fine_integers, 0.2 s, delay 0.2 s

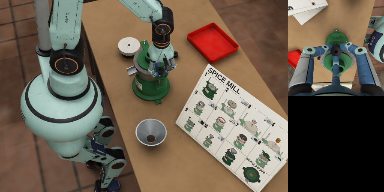R 294 -93 217, 0 0 -100, -82 58 0, 24, tips 0 -20 145, 18 9 146, -17 10 145. Base. Camera -63 -894 1275, 20 54 -82, 94 -34 0
29448,-9257,21671,-14426,27854,-14,2414,0,-2008,14531,1778,937,14608,-1747,980,14533,0,0,0

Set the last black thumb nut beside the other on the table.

32636,-7194,25599,-12830,28672,41,928,0,-917,14058,81,72,13733,-373,429,13874,-15,7,0
